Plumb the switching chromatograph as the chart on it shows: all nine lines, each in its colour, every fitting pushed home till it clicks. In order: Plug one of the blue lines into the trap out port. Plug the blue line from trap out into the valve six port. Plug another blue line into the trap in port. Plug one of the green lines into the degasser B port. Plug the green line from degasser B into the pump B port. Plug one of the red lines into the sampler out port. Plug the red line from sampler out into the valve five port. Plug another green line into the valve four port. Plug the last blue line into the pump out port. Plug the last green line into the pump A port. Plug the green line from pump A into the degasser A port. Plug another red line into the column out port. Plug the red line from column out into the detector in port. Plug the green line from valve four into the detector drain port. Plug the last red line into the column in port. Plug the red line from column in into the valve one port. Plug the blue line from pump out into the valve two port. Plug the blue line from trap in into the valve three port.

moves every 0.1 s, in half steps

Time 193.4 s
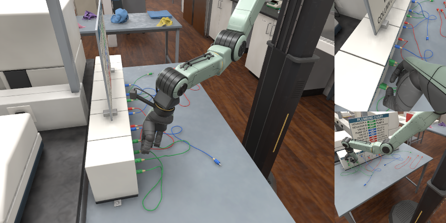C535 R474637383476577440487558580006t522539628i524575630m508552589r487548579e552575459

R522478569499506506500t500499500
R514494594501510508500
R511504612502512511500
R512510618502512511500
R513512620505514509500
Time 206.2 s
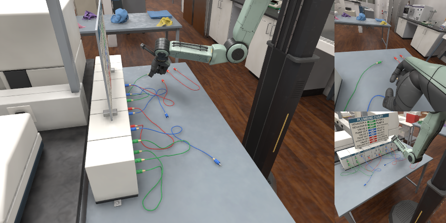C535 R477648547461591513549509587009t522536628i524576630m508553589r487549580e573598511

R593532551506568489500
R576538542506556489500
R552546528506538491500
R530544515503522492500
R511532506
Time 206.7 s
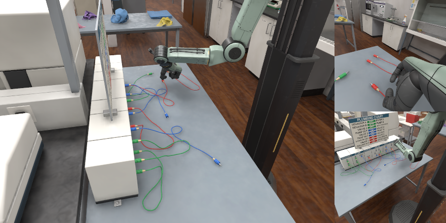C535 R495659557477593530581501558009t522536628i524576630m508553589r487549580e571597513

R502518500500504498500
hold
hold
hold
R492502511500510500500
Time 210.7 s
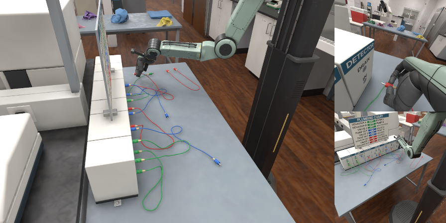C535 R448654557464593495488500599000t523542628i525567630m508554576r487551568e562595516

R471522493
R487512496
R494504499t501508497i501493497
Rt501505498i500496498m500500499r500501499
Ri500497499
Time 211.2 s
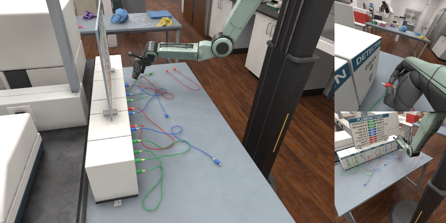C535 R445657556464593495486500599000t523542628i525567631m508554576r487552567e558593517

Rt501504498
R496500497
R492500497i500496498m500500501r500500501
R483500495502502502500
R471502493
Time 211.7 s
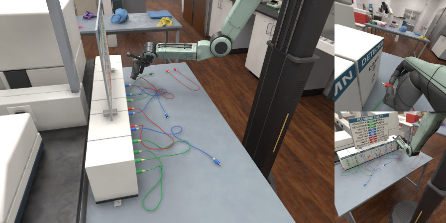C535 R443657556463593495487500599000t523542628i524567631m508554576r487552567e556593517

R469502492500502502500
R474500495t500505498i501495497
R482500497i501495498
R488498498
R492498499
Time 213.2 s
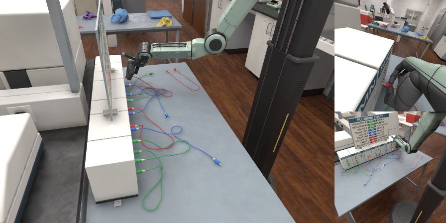C535 R436657554462593494485500599000t522543628i526567631m508554577r487551568e549590517

R485498493
R481496491
R479498492500498500500
R475496492
R475494492
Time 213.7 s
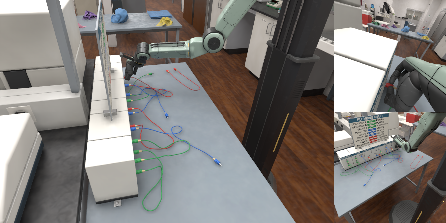C535 R433657553463593494485500599000t522543628i525567631m508554576r487551568e547588517

hold
R483496493
R485496493
hold
Rt502512494i502488493
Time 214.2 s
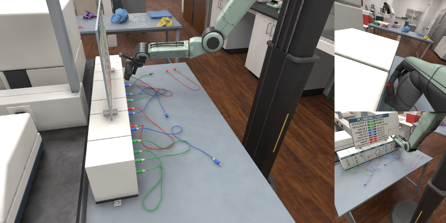C535 R433657553463593494485500599000t521543628i525567631m508554576r487551568e546588517

R485496493t500500499i500499500
Rt500499500i500501500
R489498494
Rt501498500
Ri500501500
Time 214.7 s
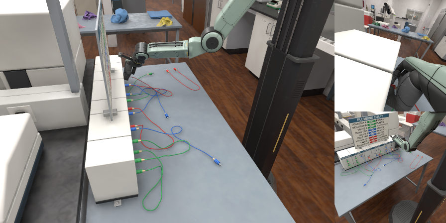C535 R432656553462592494485500599000t521543628i524570632m508554576r487551568e545587517

Rt500495500i500504499m500500501r500500501
Rt501496500i500507499m500499506r500498506
Rt501497501m500500507r500499506
Ri499505500m500500507r500499506
R498498500m500500507r500499506
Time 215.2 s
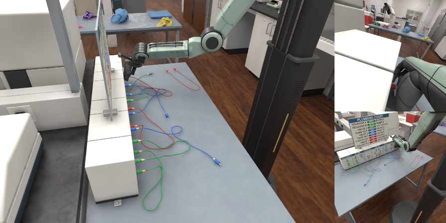C535 R431656553462592494485500599007t521538628i524577630m508553584r487550574e545587517

R500498500m500499506r500499505
R504498501t502501500i500501500m500499505r500499504
R508498501t502504499i501497499m500500501r500500501
R514490502t501507497i501493497m500500497r500500497
R522476504t501511496i502489496
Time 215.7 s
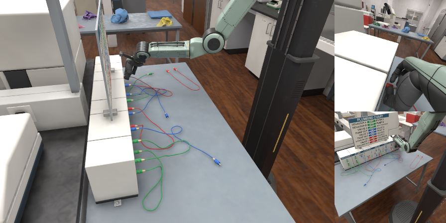C535 R434655553462592494484500599001t523543627i524573628m508552587r487549577e547588517

R533464510t499495501i499501501m500500502r500499502
R546454516502498498500i499505503m500500503
R555458534503494494500r500500503
R563474558506488489500t500496501m500500501
R568490577509484483500
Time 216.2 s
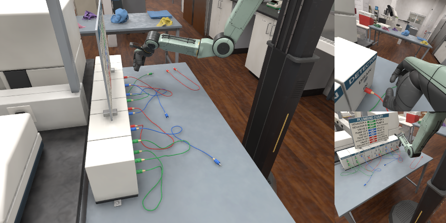C535 R448645563468595495478497598008t522537628i524576631m508552589r487548579e560594518

R568504587510482479500
R569512591510480477500
R569518590508480477500
R568524587508480475500
R562528584507482475500
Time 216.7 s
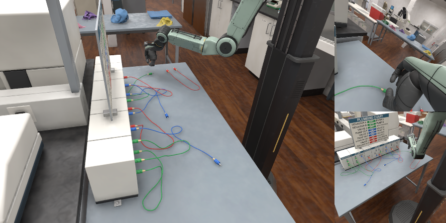C535 R466649585488599498461497592008t522536629i524576631m508552590r487549579e567596524

R551536570506484479500
R536546547504490487500
R522544524501494492500
R509532508501498496500
R500518500
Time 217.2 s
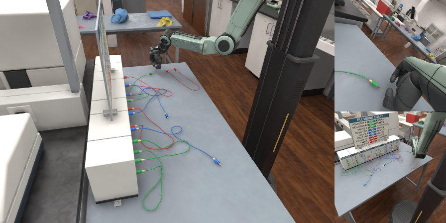C535 R475660597500600500452500588008t522536629i524576631m508552590r487549579e567595528

hold
hold
hold
hold
R489502494500502500500
R476508488
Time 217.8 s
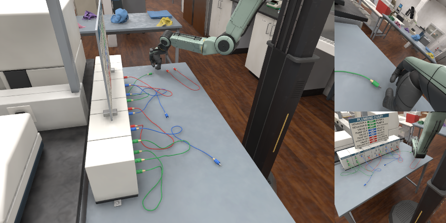C535 R474661596500600500453500588008t522536629i524576631m508552590r487549579e566595528

R463518481500504500500
R457528478500506500500
R468534486
R485536493
R496528497
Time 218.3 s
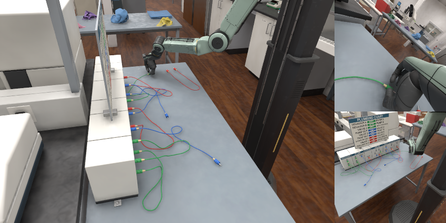C535 R466669592500600500456500590008t522536629i524576631m508552590r487549579e558592529

R500518498t500502500i500498500
R500508500t500505500i500495500
R500504500
Ri500495500
Ri500495500
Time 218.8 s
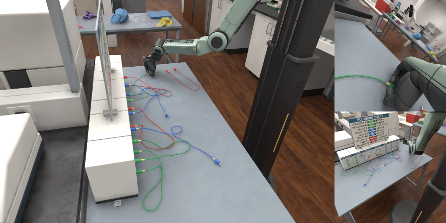C535 R466671592500600500456500590002t522541629i524572630m508552590r487549579e558591530

R502502498t500502500
Rt500499499i500499500
R502502498500500498500t500502498i500498499m500500497r500500498
Rt501505497i501496498m500499496r500500496
Ri501496498
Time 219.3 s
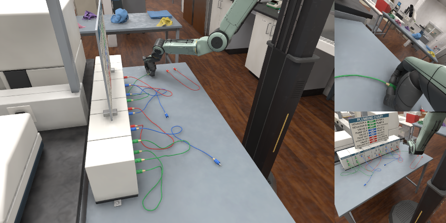C535 R466671592500600500456500590000t522541628i525569630m508552587r487549578e558591530

Rt501506497i501495497m500500496r500500496
R500498500t501507497i501494497m500500496r500500497
R500490498m500500496r500500497
R500482498500502502500t501509497i501492497m500500496r500501497
R503478494497510504500m500500496r500501497
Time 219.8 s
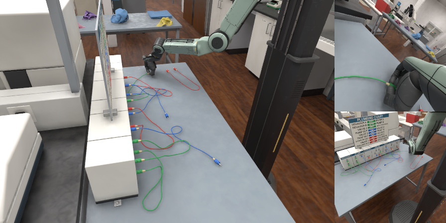C535 R466669592500600500456500590000t522542628i525568630m508552581r487549572e558592529

R509478483493526505500m500500496r500501497
R515480472489540506500m500501497r500501497
R520486465486554508500
R523492461486562508500
R521496459489566504500i502491496m500501499r500501499
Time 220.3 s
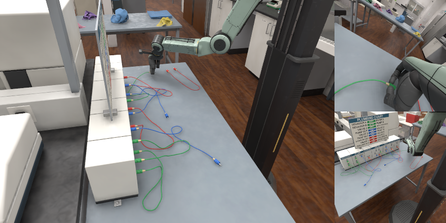C535 R470664584491599492495507600000t522542628i525568630m508553577r487550568e560593526

R520500459492566501500
R517502460497566495500
R515506462500564488500
R517510462503558482500
R518514465506548479500
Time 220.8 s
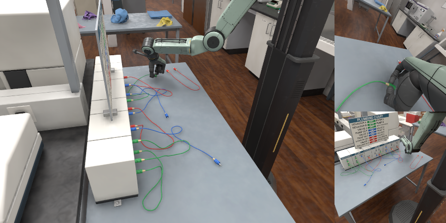C535 R475666573492600497553507585000t522542628i525568630m508554576r487551568e548588524

R517518475505532483500
R511520486504518491500
R505516495
R502510500t501506497i500495497
R500506500t500501499i500499499
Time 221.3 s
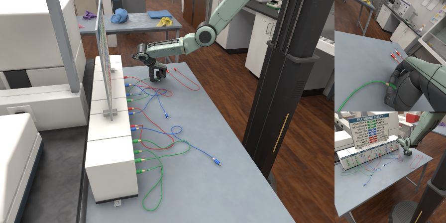C535 R478670570499600501566500575000t522542628i525568630m508554576r487551568e539583524

Rt500499500i500501500
hold
Rt500499500i500501500
R500498500t500499500
Rt500496500i500503500
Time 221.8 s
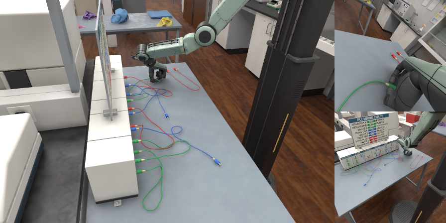C535 R478670570500600501566500575002t522540628i525570631m508554576r487551568e539583524

Rt500492501i499509500m500499505r500498504
Rt501494500i499508500m500498508r500497507
Rt501498500m500498509r500497508
Rt500501500i499501500m500500507r500499507
R500496500m500501505r500500505
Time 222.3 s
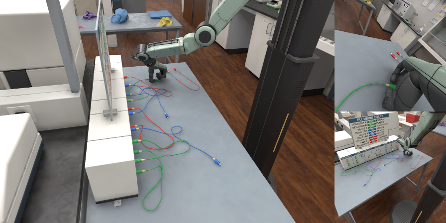C535 R478670570500600501566500575011t522535629i524578631m508551586r487548576e539583524

R500486500m500501504
R500474500498500500500
R500456502494496499500r500500501
R495446505488488500500
R492456511474476499500
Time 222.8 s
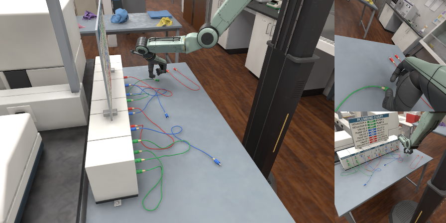C535 R477661570500600496563503578011t522535629i523578631m508552589r487548579e543585524

R489472516461464501500
R487482518457452502500
R491488517457446504500
R496490513456442508500
R498490510459440511500
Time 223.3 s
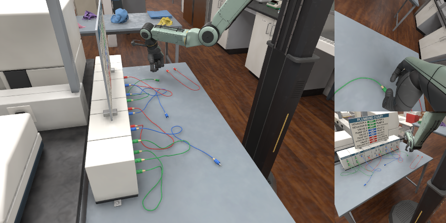C535 R475656572508591459523539589011t522535629i523578631m508552589r487548580e546585533

R503490509463438514500
R503492509467436516500
R503494507470436519500
R503494507472434521500
R503496507475434524500
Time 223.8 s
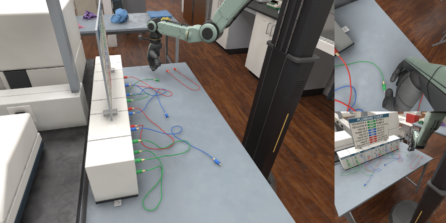C535 R476653574526578443464563569011t522535629i523578631m508552589r487548580e548584541

R503496505477436528500
R503496505480436531500
R501498506484438534500
R499500506487440538500
R497498508489442541500
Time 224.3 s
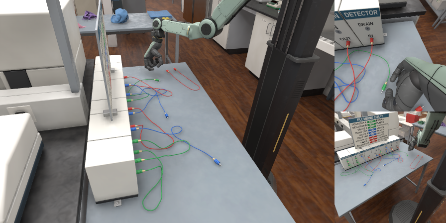C535 R477653576537578449417552521011t522535629i523578631m508552589r487548580e549582548

R495498507492446543500
R494500509496448546500
R494504509500452547500
R492506509502456547500
R492520509503466539500
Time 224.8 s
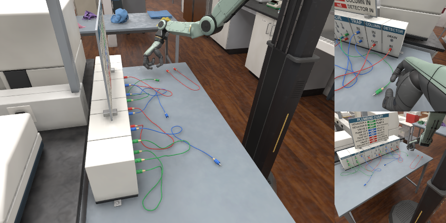C535 R474653579522590463404513475011t522535629i523578631m508552589r487548580e550579554

R495532507501478527500
R498534502501490514500
R500526502501498506500
R502516500
hold
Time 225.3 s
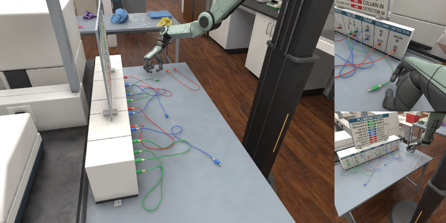C535 R473661580513593465406500465011t522535629i523578631m508552589r487548580e548576558

hold
R494486499500494500500t500501500i500499500
R488468500500484500500
R480440498500470498500
R475416493500458498500
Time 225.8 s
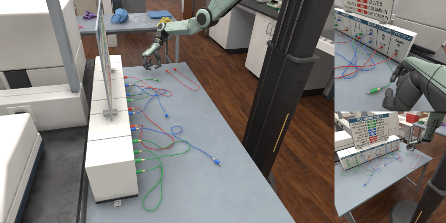C535 R472656580516593467410500457010t522536629i523577631m508552589r487548580e544571561

R478404486500448500500
R489410482502446500500
R497434481502458500500
R500460486500472500500
R501480492
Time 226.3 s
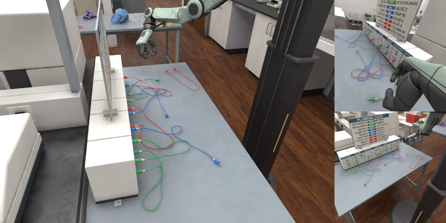C535 R469634576527594478436501423010t522536629i523577631m508552589r487548580e533561562

R500492500498496498500
R502502500
R500500500500500500500
hold
hold
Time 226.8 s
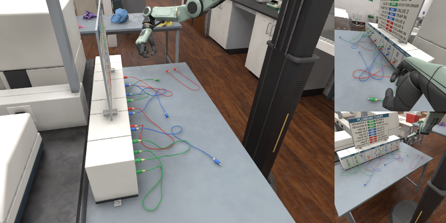C535 R469633576528593478438501422010t522536629i523577631m508552589r487548580e532560563

hold
R500510500e500508500
R500524500e500522500
R500538500e500534502
R500548500e497536504
